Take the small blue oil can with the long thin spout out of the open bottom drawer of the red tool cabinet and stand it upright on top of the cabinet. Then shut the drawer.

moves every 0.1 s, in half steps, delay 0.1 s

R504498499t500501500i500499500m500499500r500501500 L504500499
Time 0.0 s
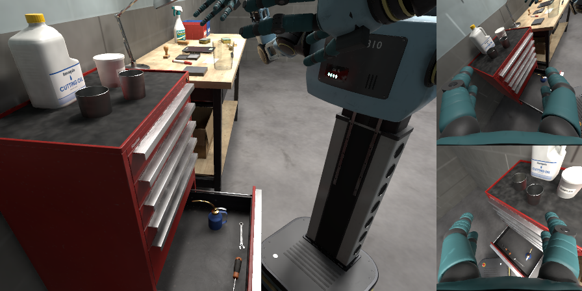C531 R492520492439557445447521582112t519434631i519566631m481566631r481434631e556557537 L524514354445539574583539541112t519566631i519434631m481434631r481566631e604551318

R502508493501498498500t500505500i500495500m500495500r500505500
R502522483500492492500
R499544467502486483500t500504500i500496500m500496500r500504500
R499564451502480477500t500504500i500496500m500496500r500504500 L502498501
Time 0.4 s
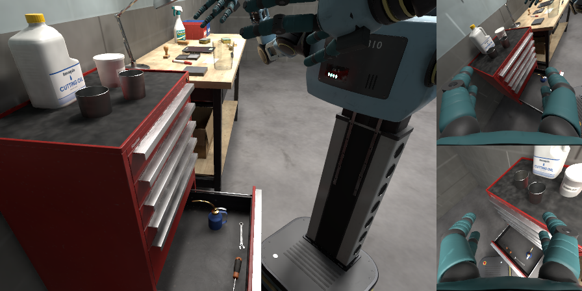C531 R492523489444560443445523580105t519439631i519561631m481561631r481439631e556557537 L524515354445539574583539541112t519566631i519434631m481434631r481566631e604551318

R498580438504476470500t500501500i500499500m500499500r500501500
R498588432504472468500t500508501i500488502m500488502r500512502e494494502
R498594430503472466500t500501500i500499500m500499500r500501500e488494501
R496600431501472465500t500511501i500484502m500484502r500516502
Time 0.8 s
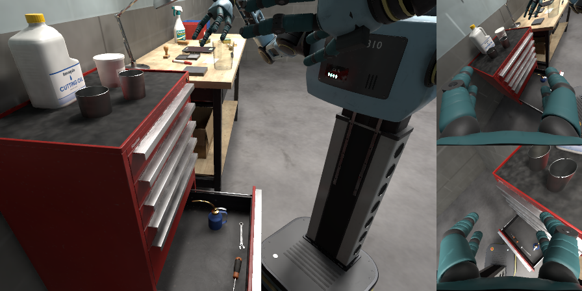C531 R492538478465570438438532571093t519445632i519554633m481554633r481446633e556556538 L524514354445539574583539541112t519566631i519434631m481434631r481566631e604551318

R495606437499478467500t500500499i500501499m500501499r500499499
R496614445498484469500t500508501i500488501m500488501r500512501
R497620457495492474500t500494499i500508498m500508498r500492498e515504500
R496626468492500479500e524512498
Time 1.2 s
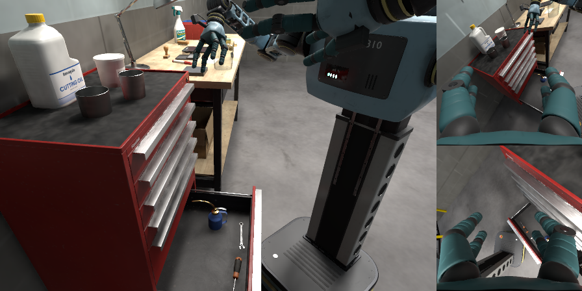C531 R491558468486574434438545564082t519449632i519548633m481548633r481452633e556554538 L524514354445539574583539541112t519566631i519434631m481434631r481566631e604551318

R497628482490508486500i500509498m500509498r500491498e540520493
R497630495489518491500e558506499
R498630507488526495500e568480505
R497630519489532499500e567458509
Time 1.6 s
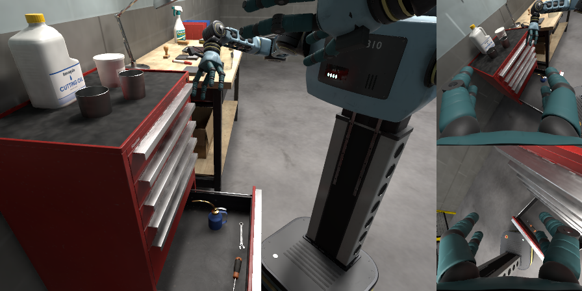C531 R490580465487570430447554565097t519443631i519556631m481556631r481444631e564556538 L524514354445539574583539541112t519566631i519434631m481434631r481566631e604551318

R499630527492534502500e555442512
R501628535495536503500e536440511
R504628538499536504500e514436513
R507626542505534505500e491440513
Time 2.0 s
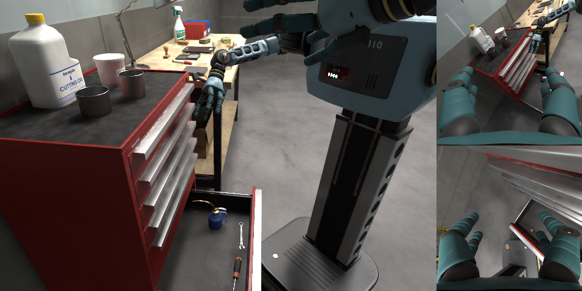C531 R489602470472567431460557571097t519443631i519557631m481557631r481443631e571546540 L524514354445539574583539541112t519566631i519434631m481434631r481566631e604551318

R512626544511532503500e464438514
R517624547517530502500e435438511
R520622551523528502500e403434508
R521618556530526502500e347420492 Le502500499
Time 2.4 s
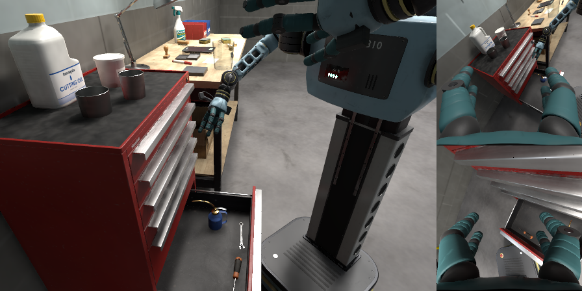C531 R491627479459572444474549583098t519443631i519557631m481557631r481443631e563537542 L524514354445539574583539541112t519566631i519434631m481434631r481566631e604551318

R525616555532524502500e312434470
R529616554531524500500e303470447
R531620554533522499500e332516438
R532620556535522499500e364556435
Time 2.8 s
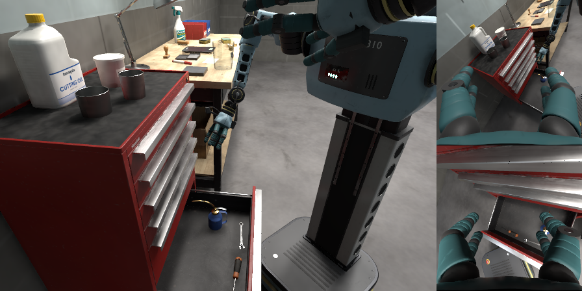C531 R494644487453579461485536592098t519443631i519557631m481557631r481443631e533530536 L524514354445539574583539541112t519566631i519434631m481434631r481566631e604551318

R530620556537522500500e395578435
R530618556537524500500e422596434
R529616552535524499500e444600438
R531614552535524499500e462606438
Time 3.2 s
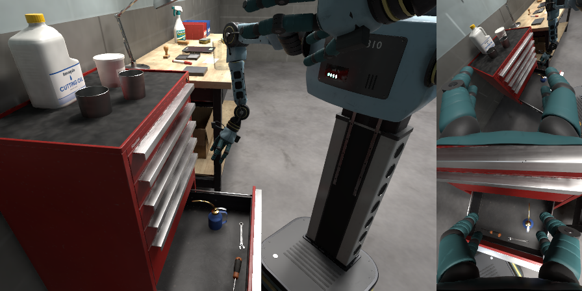C531 R499665497450585484497517598098t519443631i519557631m481557631r481443631e517544525 L524514354445539574583539541112t519566631i519434631m481434631r481566631e604551318

R526600543531522498500
R522582535527518499500
R514554521518512499500
hold
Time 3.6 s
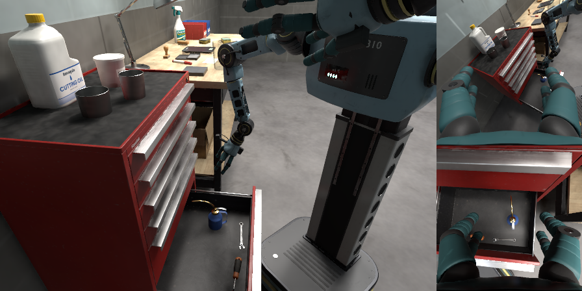C531 R503680504450587502507502600098t519443631i519557631m481557631r481443631e514559516 L524514354445539574583539541112t519566631i519434631m481434631r481566631e604551318

R503508503
hold
hold
R502500499
R502506499 L502506499
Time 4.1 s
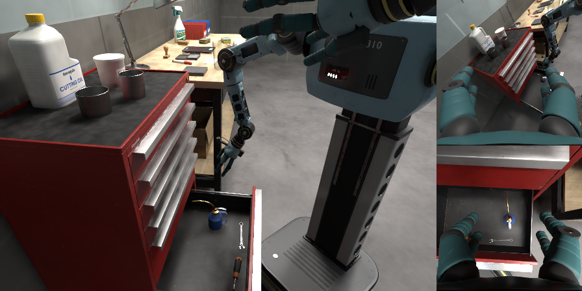C531 R503681505450587504509500600098t519443631i519557631m481557631r481443631e514560515 L524514354445539574583539541112t519566631i519434631m481434631r481566631e604551318

R502514499e500516500 L504514499e498516501
R500526500e500528500 L504526499e498528501
R500538500e501540502 L504538499e496542501
R500548500e499550498 L502548499e500548500
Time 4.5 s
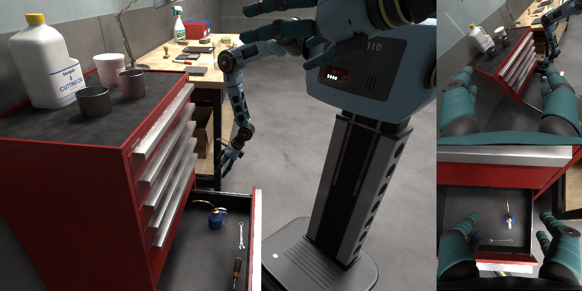C531 R503684505450587504509500600098t519443631i519557631m481557631r481443631e514564515 L524518354445539574583539541112t519566631i519434631m481434631r481566631e604555318

R502558499e501560496 L502560501e502558501
R502562499e500562494 L502562501e504560501
R502558499e501560496 L504558501e502558501
R502554499e499554498 L504552499e500552500
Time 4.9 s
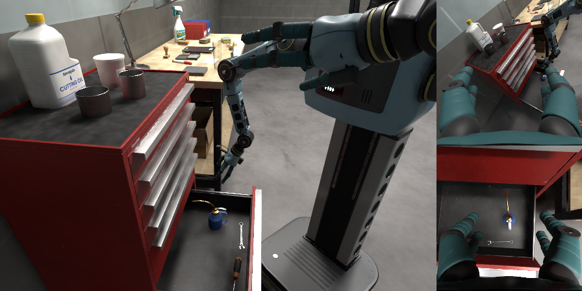C531 R503696505450587504509500600098t519443631i519557631m481557631r481443631e514574514 L524529354445539574583539541112t519566631i519434631m481434631r481566631e604565318

R502550501e500552500 L504550499e500552500
R502548501e500550500 L502548499e498550501
R502546501e500548500 L502548499e498548501
R500544500e500546500 L502546501e498548501
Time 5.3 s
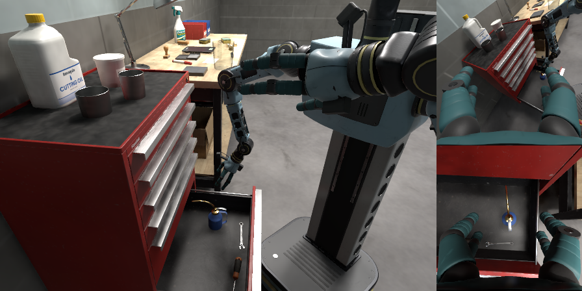C531 R503703505450587504509500600098t519443631i519557631m481557631r481443631e514583514 L524537354445539574583539541112t519566631i519434631m481434631r481566631e604573318

R500546500e500548500 L504546501e500548500
R500548500e500550500 L504548501e500550500
R502550499e500552500 L504548499e500550500
R502550499e500552500 L502552499e500552500
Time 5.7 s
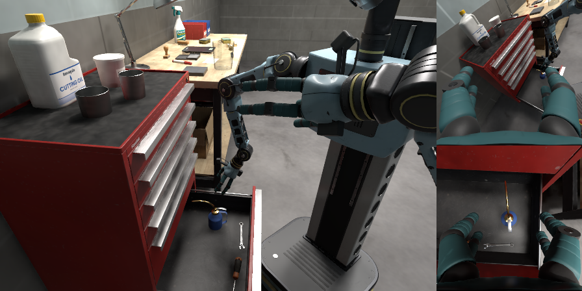C531 R503712505450587504509500600098t519443631i519557631m481557631r481443631e514591514 L524545354445539574583539541112t519566631i519434631m481434631r481566631e604582318

R502548499e500550500 L502550499e500550500
R502546501e500548500 L502548499e500548500
R501546502e500548500 L502546501e500548500
R500548500e500550500 L502548501e500548500
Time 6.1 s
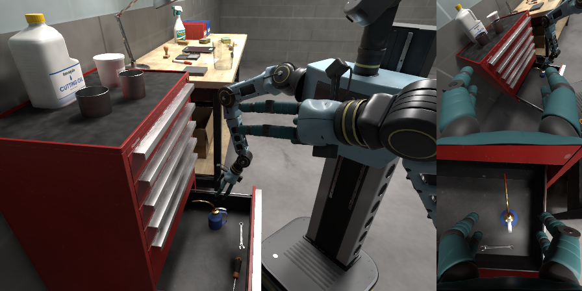C531 R503720505450587504509500600098t519443631i519557631m481557631r481443631e514600515 L524554354445539574583539541112t519566631i519434631m481434631r481566631e604590318

R500548500e500550500 L502548501e498550501
R502550499e500552500 L504548499e500550500
R502548499e500550500 L504548499e498550501
R502548499e500550500 L504548499e500550500
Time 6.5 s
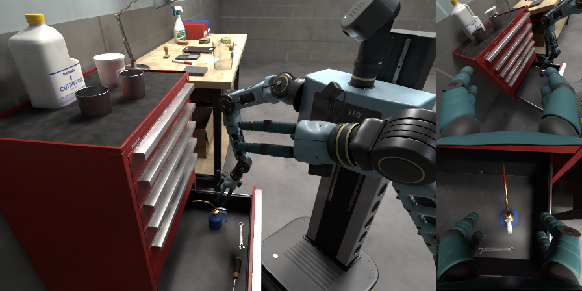C531 R503729505450587504509500600098t519443631i519557631m481557631r481443631e514609515 L524562354445539574583539541112t519566631i519434631m481434631r481566631e604599318

R500546500e500548500 L502548499e498550501
R500544500e498546501 L502546499e498548501
R500538500e499542504 L502538499e496542499
R502528499e500532506 L502528501e496532499
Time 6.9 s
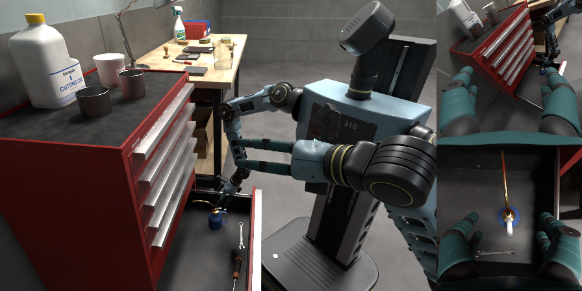C531 R503737505450587504509500600098t519443631i519557631m481557631r481443631e514616515 L524570354445539574583539541112t519566631i519434631m481434631r481566631e604607318

R502516499 L502516501e496518499
hold
hold
hold
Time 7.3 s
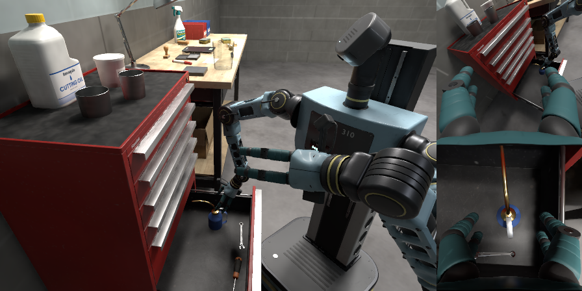C531 R503740505450587504509500600098t519443631i519557631m481557631r481443631e514619516 L524573354445539574583539540112t519566631i519434631m481434631r481566631e604609318

R494522500
R487546499
R481570499
R479580499
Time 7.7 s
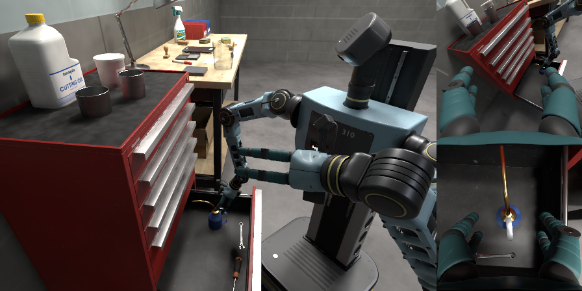C531 R501744505450587504509500600098t519443631i519557631m481557631r481443631e515624512 L524573354445539574583539541112t519566631i519434631m481434631r481566631e604609318

R479580497
R481574499
R485560500
R490548501t500505500i500495500m500495500r500505500
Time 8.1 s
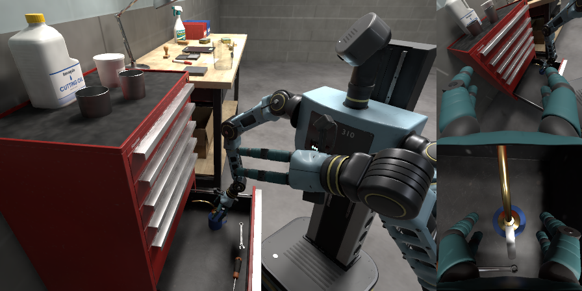C531 R498758505450587504508500600098t519443631i519557631m481557631r481443631e519636504 L524573354445539574583539541112t519566631i519434631m481434631r481566631e604610318

R490536501
R492530502t500501500i500499500m500499500r500501500
R496518501t500507501i500488501m500488501r500512501
Rt500502500i500498500m500498500r500502500
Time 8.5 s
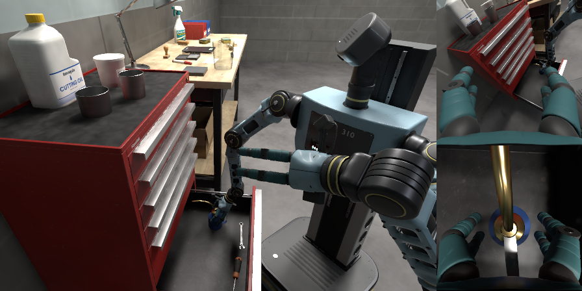C531 R496765505450587504509500600091t519447631i519553631m481553631r481447631e522641500 L524573354445539574583539541112t519566631i519434631m481434631r481566631e604610318

Rt500508501i500488501m500488501r500512501
Rt500498499i500504499m500504499r500497499
hold
Rt500503499i500497499m500497499r500503499
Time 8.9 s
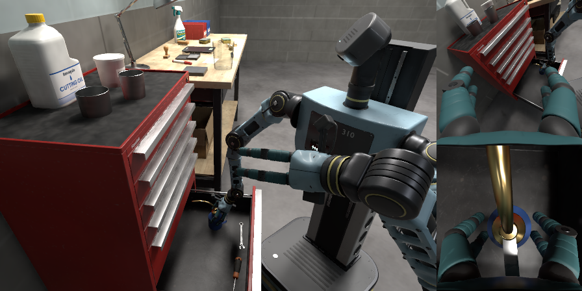C531 R496765505450587504509500600080t519451631i519547632m481547632r481453632e522641500 L524573354445539574583539541112t519566631i519434631m481434631r481566631e604610318

Rt500505500i500496500m500496500r500504500
Rt500506500i500495500m500495500r500505500
Rt500505500i500495500m500495500r500505500
Rt500505500i500495500m500495500r500505500
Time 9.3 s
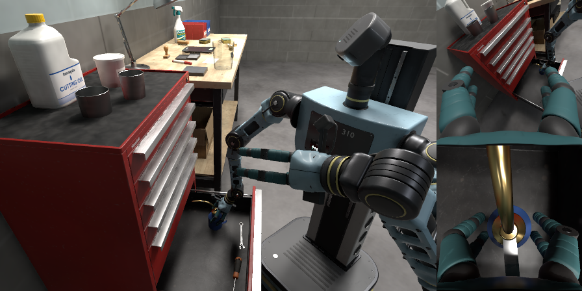C531 R496765505450587504509500600073t519456631i519545631m481545631r481456631e522641500 L524573354445539574583539541112t519566631i519434631m481434631r481566631e604610318

Rt500505500i500495500m500495500r500505500
Rt500505500i500495500m500495500r500501500
Rt500505500i500495500m500499500r500499500
Rt500505500i500495500m500501500r500499500
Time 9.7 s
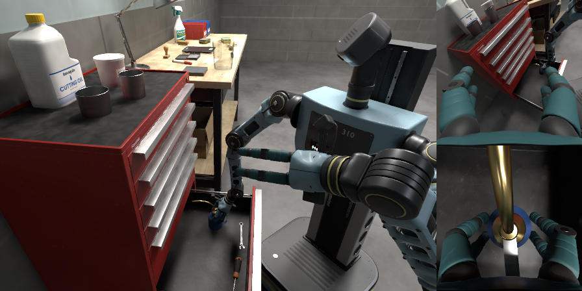C531 R496765505450587504509500600061t519462631i519539631m481541631r481458631e522641500 L524573354445539574583539541112t519566631i519434631m481434631r481566631e604610318

Rt500505500i500495500r500501500
Rt500500501i500495500r500501500
Rt500505499i500492499m500492500r500508500
Rt500516497i500477495m500475497r500525497
R500500500t500526493i500463488m500460490r500539491
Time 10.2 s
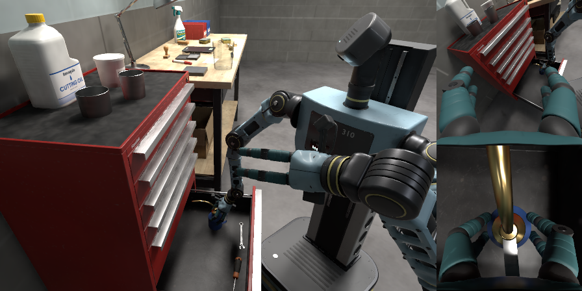C531 R496765505450587504509500600051t519466631i519534631m481540631r481459631e522641500 L524573354445539574583539541112t519566631i519434631m481434631r481566631e604610318

Rt500527492i500461485m500457487r500543487
hold
Rt499524493m500457486r500543487
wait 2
R500486500
R500472500
R500452500
